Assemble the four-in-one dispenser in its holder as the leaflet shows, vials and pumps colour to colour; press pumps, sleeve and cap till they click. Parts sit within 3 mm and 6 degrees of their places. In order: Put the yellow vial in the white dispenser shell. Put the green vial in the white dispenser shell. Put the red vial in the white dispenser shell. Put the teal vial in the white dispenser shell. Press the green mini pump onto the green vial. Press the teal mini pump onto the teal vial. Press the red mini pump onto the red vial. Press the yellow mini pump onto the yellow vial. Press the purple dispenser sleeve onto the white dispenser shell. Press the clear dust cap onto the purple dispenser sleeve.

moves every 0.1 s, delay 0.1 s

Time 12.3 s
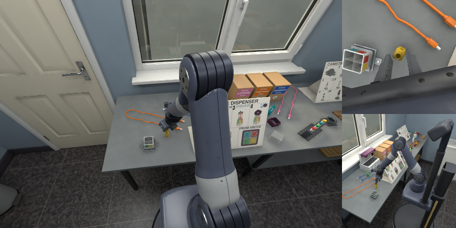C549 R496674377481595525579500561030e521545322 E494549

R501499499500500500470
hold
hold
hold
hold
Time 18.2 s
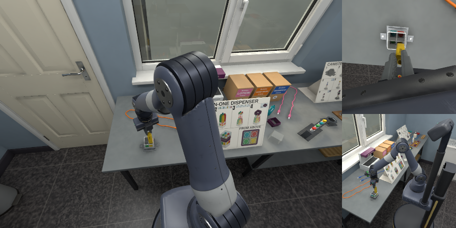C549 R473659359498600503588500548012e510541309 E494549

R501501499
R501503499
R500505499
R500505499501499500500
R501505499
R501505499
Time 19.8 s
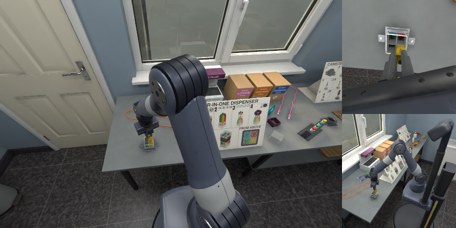C549 R473668359498600504587500549012e507544313 E494549

R501505499
R501505500
R501505500
R501505500
R501505499
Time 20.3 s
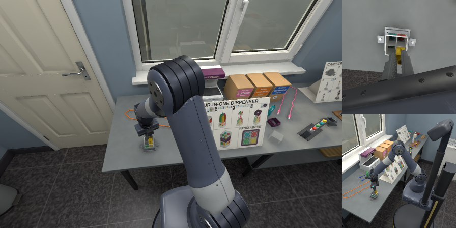C549 R473671359498600504587500549012e506545315 E494549

R501504499
R500503499
hold
R501499500
hold
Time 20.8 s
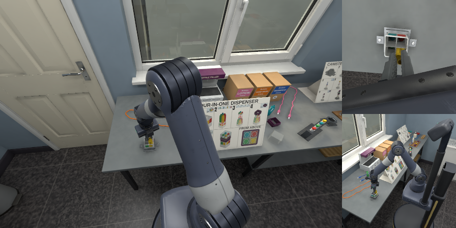C549 R473672359498600504587500549012e505546315 E494549

hold
hold
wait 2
R501499499500500500512
hold
hold
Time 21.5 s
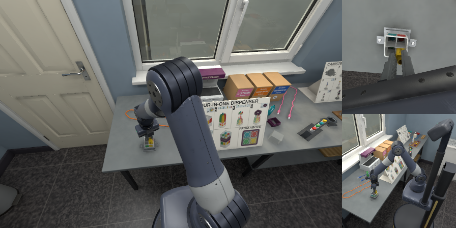C549 R473672359498600504587500549022e505546315 E494549

hold
R501495500
R502483501
R506473507501503500507
R516474523503512500500
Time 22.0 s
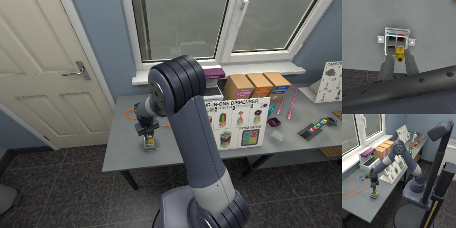C549 R473668360498600504588500548024e506545314 E494549

R526481540505521500500
R533490551507527499500
R536496556507529499500
R537499558508529499500
R537500557508527499500
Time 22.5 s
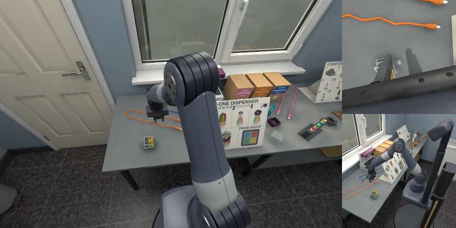C549 R490661387504599516600496501031e515546321 E494549

R536500555508526499500
R537499556509526499500
R537499556509525498500
R535499552509523499500
R530499546508520499500
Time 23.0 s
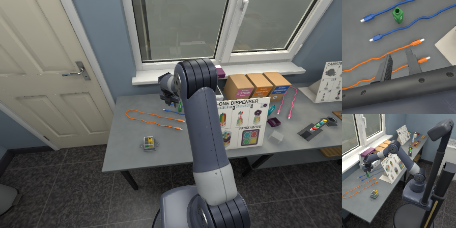C549 R507661415515596524591496459031e519555332 E494549

R524499535507515499500
R516500523505510499500
R509499513503505500500
R504499505
hold
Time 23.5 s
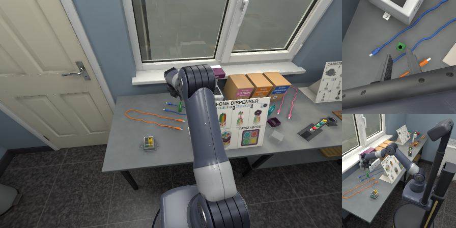C549 R516661429521594529581500441031e521563341 E494549

R500500499
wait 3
R500499499
hold
R500499499
hold
hold
R502512499500498500500
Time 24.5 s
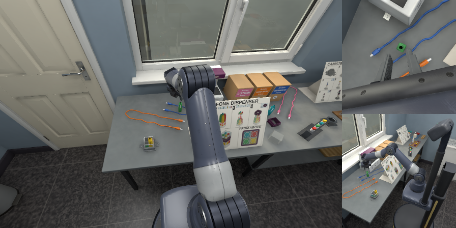C549 R516661429521593529581500441031e521563341 E494549

R504524499500497500500
R506527501500497500500
R505521504
R504515504
R503509502
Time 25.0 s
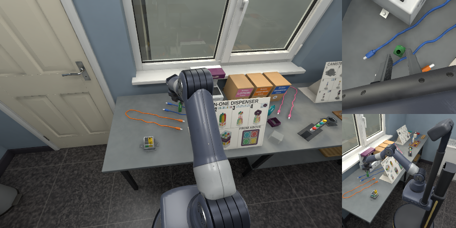C549 R517672430520593530583500444031e522568344 E494549

R502504501
hold
hold
R500499499500500500469
hold
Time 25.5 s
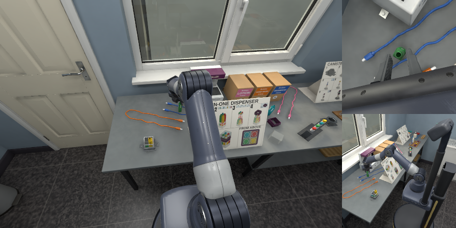C549 R518674431520593530583500444029e522570346 E494549

R501499499
R501499499
hold
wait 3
R500485499
R500470498500501500500
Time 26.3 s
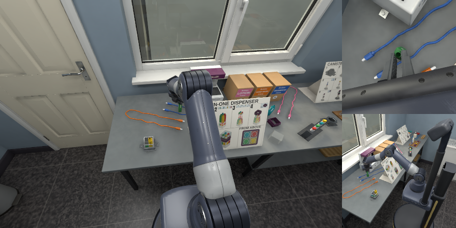C549 R518674431520594529583500444012e522570346 E494549

R499455495500505500500
R496449490499508501500
R489447481499508501500
R482455472499506501500
R474471461499505500500
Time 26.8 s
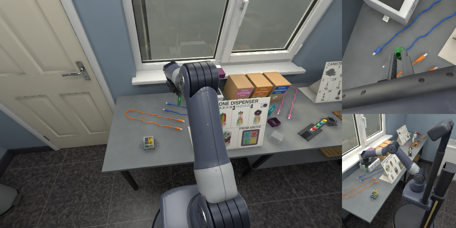C549 R514649425522594527577501436012e522559337 E494549

R469489453499503500500
R466498451500502500500
R466500449
R466501449499501501500
R466501450
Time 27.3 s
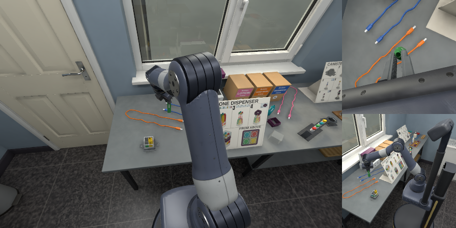C549 R497644400523594526574500433012e516546321 E494549

R467501451
R466501449500499500500
R466501450500498500500
R466501450500497500500
R467501452500497500500
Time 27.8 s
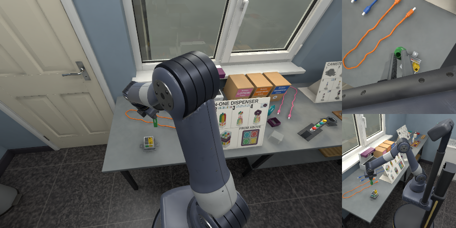C549 R477645370523594527576500435012e509539304 E494549

R469501454500497500500
R475500463500497500500
R482500473
R488500482500499500500
R493500489500499500500
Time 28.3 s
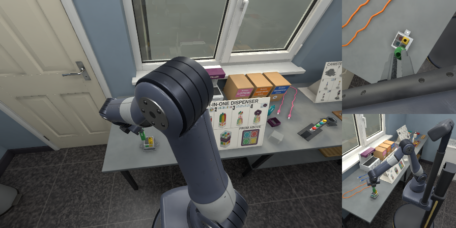C549 R465645353522593528578500438012e505537297 E494549

hold
hold
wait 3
R502500500
hold
hold
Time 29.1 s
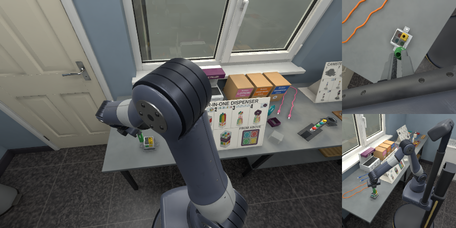C549 R464646351522593528579500438012e504537296 E494549

R501499500
hold
R502500501
R508505508500500501500
R514512515500501502500
R511522512
R504527504
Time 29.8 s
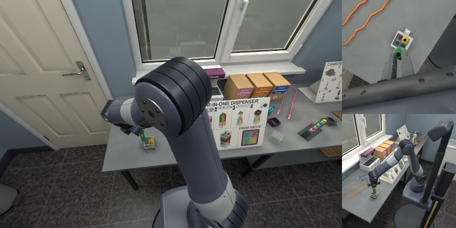C549 R467648355521594528578501438012e505538298 E494549

R501524500500499500500
R501518500
R501513500
R501510499
R501506499
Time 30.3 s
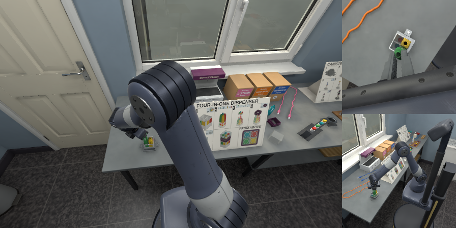C549 R468660356521594528578501438012e500542303 E494549

hold
hold
hold
R501508500
R501516500
R501519500
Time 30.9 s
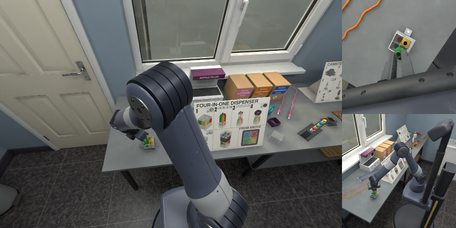C549 R468664356521594528578501438012e497545305 E494549

R501518500
R501513500
R501507500
R501503499
R501501499
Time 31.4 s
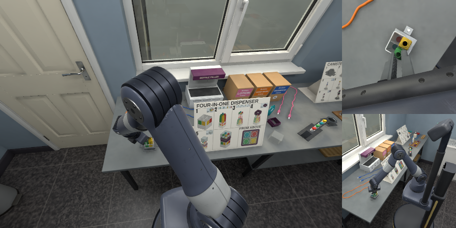C549 R468671356521594528578501438012e494548307 E494549

hold
hold
R501499500500500500512
R501497500
R502485499
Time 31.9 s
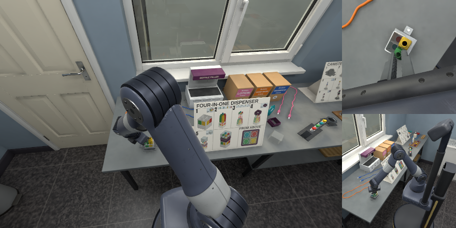C549 R468671356521594528578501438017e494548307 E494549

R505473500500501500506
R520469507500507500500
R535468516500513501500
R538461518499516501500
R533451516499516500500
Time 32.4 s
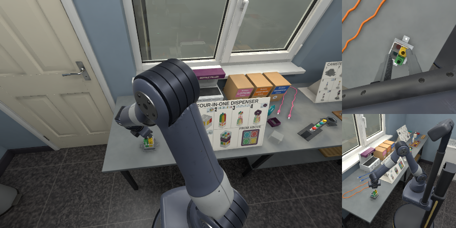C549 R478657360523594525570502428030e507539304 E494549

R531446514500515500500
R531446513500514500500
R533448514500515500500
R536449517500517500500
R541455519499518499500
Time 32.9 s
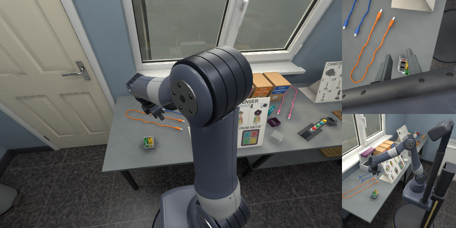C549 R492631368528594518549502413030e519533298 E494549

R545461521499519499500
R550470524500520500500
R553477526500521500500
R555486527500521499500
R556494527500521499500
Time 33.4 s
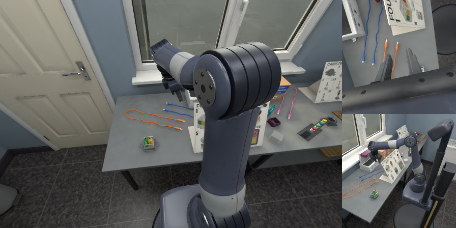C549 R516612380532595506515501401030e527533301 E494549

R556502527500520499500
R555508527500519499500
R554516527500518499500
R551523525500516500500
R547532523501515500500
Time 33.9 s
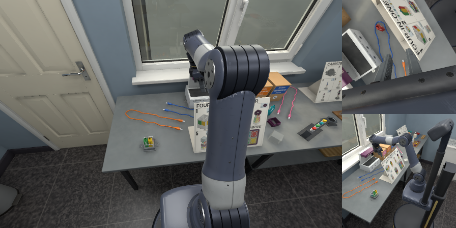C549 R549616397532594491475500403030e537543321 E494549

R543539521501514499500
R537545519500513499500
R532549517500512499500
R530552515500511499500
R528552513501510499500
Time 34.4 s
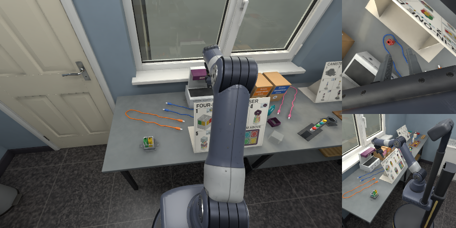C549 R568636407529594484453499412030e544555336 E494549

R524547512501509500500
R519538510500507500500
R513526506500505499500
R507515503501503499500
R503506501
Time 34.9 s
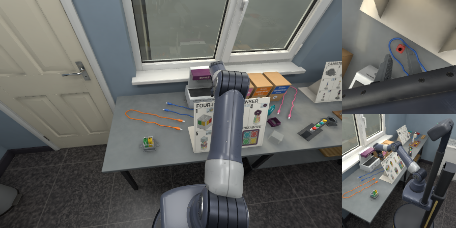C549 R580659413527594479440499420030e551573348 E494549

hold
hold
R500499499
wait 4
R499499498
hold
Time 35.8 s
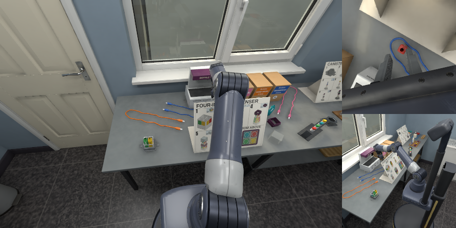C549 R580661414528594479439500421030e552574348 E494549

R500499499
hold
R500506498500502500500
R500518497500505500500
R501526495500505501500
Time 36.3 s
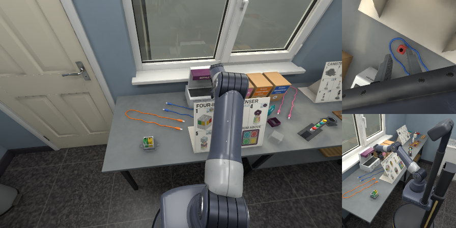C549 R580663413527594479437500422030e552574348 E494549

R503525494500503501500
R504519495500501500500
R503513496
R502507497
R501502498
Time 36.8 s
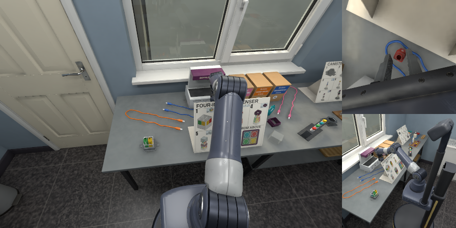C549 R582674411526594477434500425030e553579351 E494549

hold
hold
R500499500500500500470
hold
hold
hold
